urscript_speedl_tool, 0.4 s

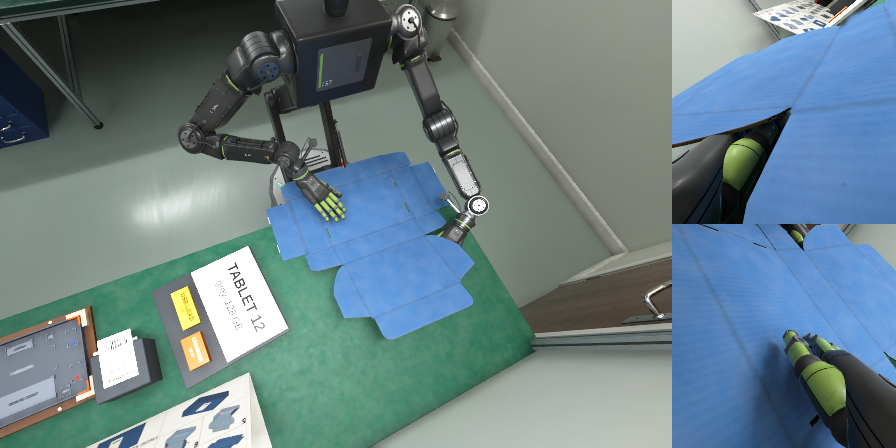R 42 963 487, 7 100 -5, 81 -9 -58, 32, tips 55 104 74, 26 144 96, 4 157 97, -18 146 96, -39 123 85. L 432 980 308, -26 90 -34, 56 43 71, 29, tips 56 -104 75, 27 -142 99, 4 -153 102, -18 -145 97, -40 -123 85. Base. Camera 1740, 10 92 39, 99 -10 0

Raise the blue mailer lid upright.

speedl(in_tool([-0.001, 0.000, 0.002, 0.00, 0.00, 0.00]), a=5) # right
rq_move(214) # right
set_thumb([0.000, 0.000, 0.000]) # right
set_index([0.000, -0.005, 0.005]) # right
set_middle([0.000, -0.011, 0.010]) # right
set_ring([0.000, -0.002, 0.003]) # right
set_little([0.000, 0.000, 0.000]) # right
speedl(in_tool([0.000, -0.003, -0.014, -0.07, 0.01, -0.01]), a=5) # left
rq_move(179) # left
set_thumb([0.000, 0.000, 0.000]) # left
set_index([0.000, 0.000, 0.000]) # left
set_middle([0.000, 0.000, 0.000]) # left
set_ring([0.000, 0.000, 0.000]) # left
set_little([0.000, 0.000, 0.000]) # left
set_base([0.000, 0.000, 0.000])
